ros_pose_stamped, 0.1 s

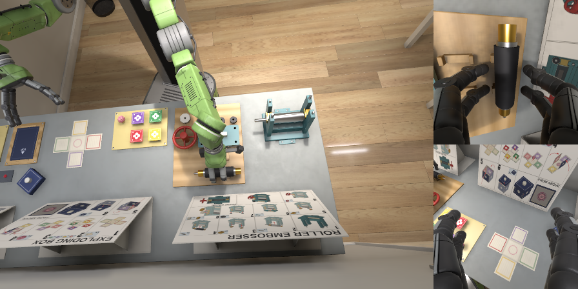R 567 -45 265, 55 56 -62, 74 -67 5, 126, tips 18 -74 147, 18 74 147, -18 74 147, -18 -74 147. L 536 538 49, 23 9 -97, 91 34 25, 49, tips 18 32 146, 18 -33 147, -18 -33 147, -18 32 147. Base. Camera 711 693 918, -29 -21 -94, -31 94 -12
right_pose: {position: {x: 0.5665, y: -0.0452, z: 0.2654}, orientation: {x: -0.819, y: -0.372, z: -0.407, w: 0.156}}
right_gripper: {position: 0.1261}
right_thumb: {thumb_x: 0.0184, thumb_y: -0.0738, thumb_z: 0.1467}
right_index: {index_x: 0.0184, index_y: 0.0737, index_z: 0.1467}
right_middle: {middle_x: -0.0184, middle_y: 0.0737, middle_z: 0.1467}
right_ring: {ring_x: -0.0184, ring_y: -0.0737, ring_z: 0.1467}
left_pose: {position: {x: 0.5357, y: 0.5385, z: 0.0486}, orientation: {x: 0.565, y: 0.815, z: 0.105, w: 0.071}}
left_gripper: {position: 0.0487}
left_thumb: {thumb_x: 0.0185, thumb_y: 0.0322, thumb_z: 0.1464}
left_index: {index_x: 0.0184, index_y: -0.0325, index_z: 0.1468}
left_middle: {middle_x: -0.0184, middle_y: -0.0329, middle_z: 0.1465}
left_ring: {ring_x: -0.0184, ring_y: 0.0325, ring_z: 0.1465}
base: {forward: 0.0000, left: 0.0000, turn_left: 0.000}

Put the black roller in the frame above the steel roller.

right_pose: {position: {x: 0.5664, y: -0.0450, z: 0.2654}, orientation: {x: -0.819, y: -0.372, z: -0.407, w: 0.156}}
left_pose: {position: {x: 0.5374, y: 0.5388, z: 0.0393}, orientation: {x: 0.565, y: 0.815, z: 0.107, w: 0.072}}
left_gripper: {position: 0.0489}
left_thumb: {thumb_x: 0.0185, thumb_y: 0.0321, thumb_z: 0.1464}
left_index: {index_x: 0.0184, index_y: -0.0325, index_z: 0.1464}
left_middle: {middle_x: -0.0184, middle_y: -0.0334, middle_z: 0.1465}
left_ring: {ring_x: -0.0184, ring_y: 0.0327, ring_z: 0.1466}
base: {forward: 0.0001, left: 0.0000, turn_left: 0.000}
